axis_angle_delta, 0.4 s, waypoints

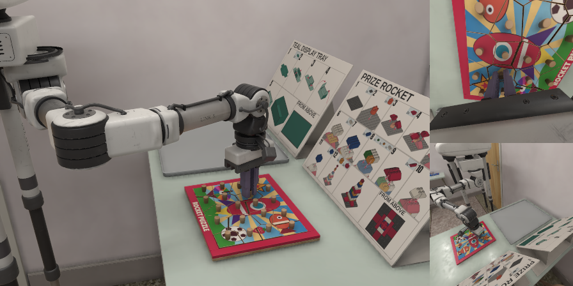R 701 -189 31, 0 0 -100, -90 -43 0, 11. Base. Camera 472 -994 526, 17 90 -41, 98 -19 -2

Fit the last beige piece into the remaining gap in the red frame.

position: 0.0 0.0 0.4; gripper: 2.4
base: 0.0 0.0 0.0
